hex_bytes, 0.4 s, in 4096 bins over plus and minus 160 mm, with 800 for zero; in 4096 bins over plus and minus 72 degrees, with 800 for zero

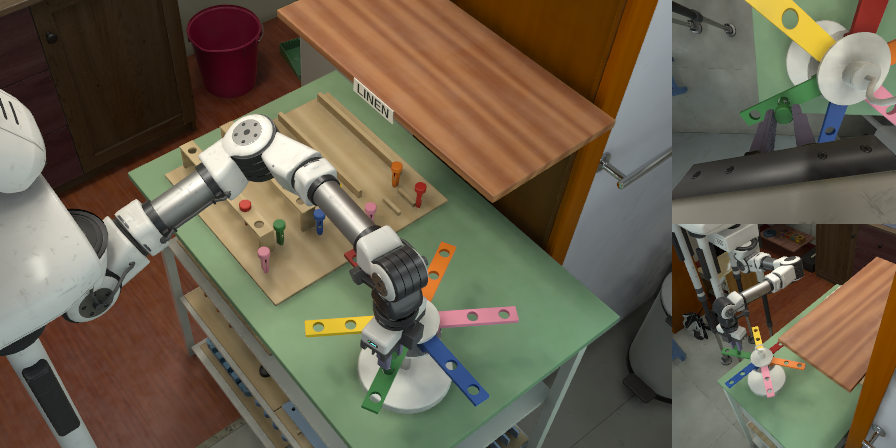R 97 1188 701, 0 100 0, 61 0 79, 23. Camera 1411, 1 77 63, 100 -1 0

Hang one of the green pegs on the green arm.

7FC806959800800800FFF
